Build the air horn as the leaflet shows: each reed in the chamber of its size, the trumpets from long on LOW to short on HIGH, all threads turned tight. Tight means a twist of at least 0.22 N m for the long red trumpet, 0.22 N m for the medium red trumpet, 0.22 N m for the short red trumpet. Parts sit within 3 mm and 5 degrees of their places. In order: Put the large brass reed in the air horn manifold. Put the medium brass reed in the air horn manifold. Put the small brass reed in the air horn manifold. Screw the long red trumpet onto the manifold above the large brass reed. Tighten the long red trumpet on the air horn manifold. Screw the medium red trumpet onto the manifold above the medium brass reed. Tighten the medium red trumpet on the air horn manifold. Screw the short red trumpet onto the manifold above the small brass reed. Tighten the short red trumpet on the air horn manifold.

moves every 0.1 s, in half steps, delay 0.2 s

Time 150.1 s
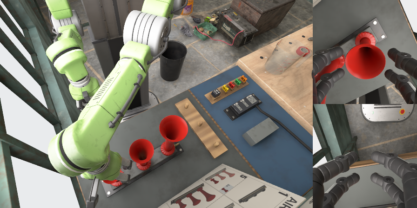C560 R444650335500600500594500535017t518483646i518517646m482516646r482484646e419614403 L469637272500600500400500509062t518540647i518461646m482461647r482540647e496575345

L490466516500538500500
L481462526500536500500
L481464544500514500500
L485468558502492499500
L495478564502476499500
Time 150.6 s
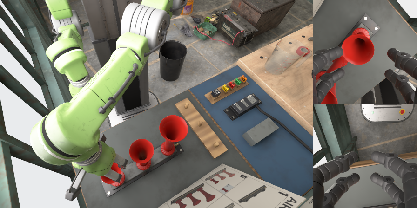C560 R444650335500600500594500535017t518483646i518517646m482516646r482484646e419613403 L466628277500600499406500534062t518539647i518461646m482461647r482540647e495573349

L507486561502470499500
L515494550502472499500
L515496537502476499500
L512500525502484499500
L508500516502490499500
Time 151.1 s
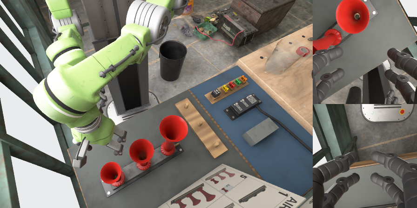C560 R444650336500600500594500535017t518483646i518517646m482516646r482484646e419614403 L467625291500600499401500512062t518539647i518461646m482461647r482540647e497579360

L504500509
hold
hold
hold
hold
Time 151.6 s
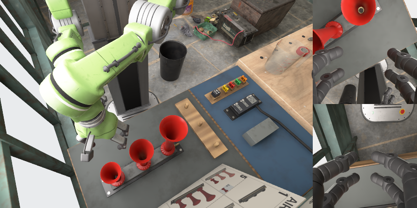C560 R444650335500600500594500535017t518483646i518517646m482516646r482484646e419614403 L467625292501600500400501508062t518539647i518461646m482461647r482540647e498579361

L502500504
hold
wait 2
L497498499
L494496492
L488492479
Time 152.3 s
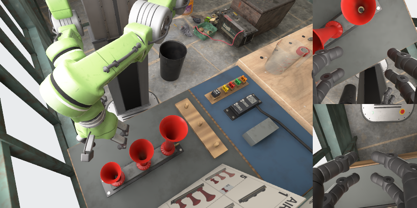C560 R444650335500600500594500535017t518483646i518517646m482516646r482484646e419614403 L467625292501600500400501508062t518539647i518461646m482461647r482540647e498579361

L483488468
L480486461
L479486459
L481488465
L485490474
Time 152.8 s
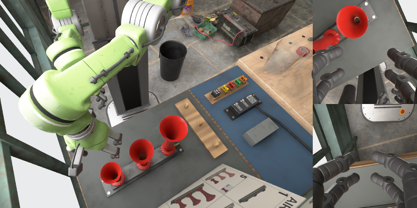C560 R444650335500600500594500535017t518483646i518517646m482516646r482484646e419614403 L462623283501600501400501508062t518539647i518461646m482461647r482540647e493573352

L491492485
L496494491
hold
hold
hold
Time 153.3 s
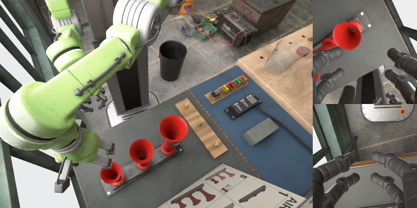C560 R444650335500600500594500535017t518483646i518517646m482516646r482484646e418613403 L460622278501600501400501508062t518539647i518461646m482461647r482540647e491569348

hold
hold
hold
hold
hold
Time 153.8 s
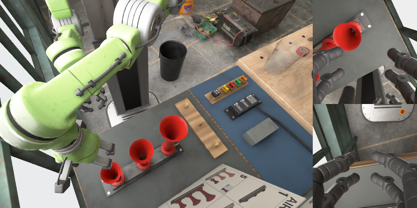C560 R444650335500600500594500535017t518483646i518517646m482516646r482484646e419613403 L460621278501600500400501508062t518539647i518461646m482461647r482540647e491570348

hold
hold
hold
hold
hold
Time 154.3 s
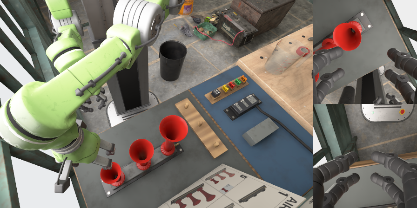C560 R444650335500600500594500535017t518483646i518517646m482516646r482484646e419613403 L460621278501600500400501508062t518539647i518461646m482461647r482540647e491570348

done
